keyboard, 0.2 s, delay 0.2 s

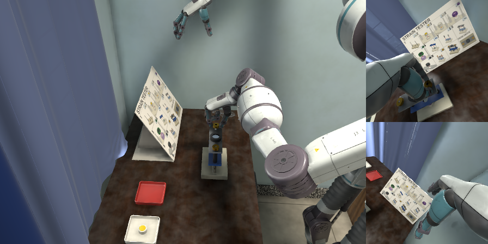R 38 507 1359, 0 100 0, -99 0 -16, 119, tips 21 -14 152, 30 130 154, 6 130 155. L 124 800 1082, -2 100 1, 100 2 -8, 10, tips 22 -36 153, 24 -79 155, 9 -55 80. Base. Camera 976, -1 59 81, 100 2 0

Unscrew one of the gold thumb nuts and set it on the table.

L> r16 s4 x10
